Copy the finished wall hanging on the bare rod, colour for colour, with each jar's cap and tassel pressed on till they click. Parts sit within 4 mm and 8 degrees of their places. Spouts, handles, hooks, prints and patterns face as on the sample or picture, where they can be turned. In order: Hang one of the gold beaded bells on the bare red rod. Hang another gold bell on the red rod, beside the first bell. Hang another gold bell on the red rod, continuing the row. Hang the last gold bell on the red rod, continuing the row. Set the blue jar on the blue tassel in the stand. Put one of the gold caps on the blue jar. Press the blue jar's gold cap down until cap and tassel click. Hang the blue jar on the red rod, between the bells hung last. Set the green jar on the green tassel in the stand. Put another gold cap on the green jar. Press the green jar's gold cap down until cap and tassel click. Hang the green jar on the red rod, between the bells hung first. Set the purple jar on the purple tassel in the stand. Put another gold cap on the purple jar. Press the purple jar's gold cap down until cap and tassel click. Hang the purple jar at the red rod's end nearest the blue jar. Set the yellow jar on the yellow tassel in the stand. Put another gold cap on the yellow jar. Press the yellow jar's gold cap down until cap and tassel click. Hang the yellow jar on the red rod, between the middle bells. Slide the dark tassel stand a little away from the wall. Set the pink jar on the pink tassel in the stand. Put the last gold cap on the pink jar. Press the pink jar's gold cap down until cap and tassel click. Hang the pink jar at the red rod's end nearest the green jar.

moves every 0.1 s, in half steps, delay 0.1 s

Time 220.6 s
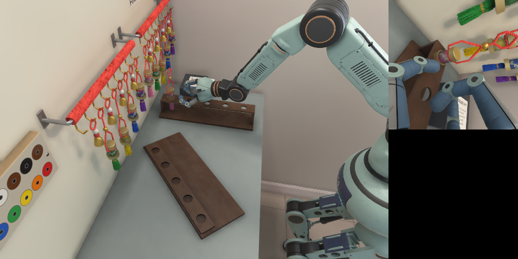C544 R489664479417535544521446581039t500469637i482489595m472516647e583571424

hold
R498502501
R484506504501502502500
R470512507
R457518510
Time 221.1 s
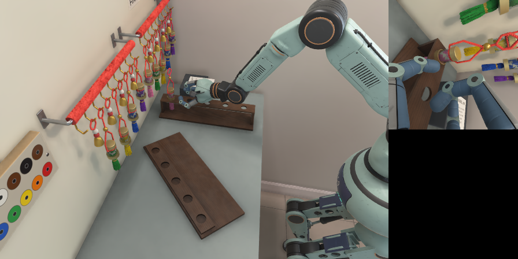C544 R488665479418534546521443579039t500469637i482489595m472516647e581572423

R453516510
R459512509
R471506509
R485502506
hold
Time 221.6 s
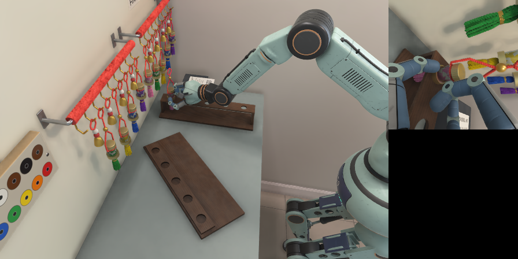C544 R477669482418534547522443579039t500469637i482489595m472516647e576580425

hold
Rt500506499m504498501
Rt500509499
hold
Rt500506500m505497500
Rm505497500
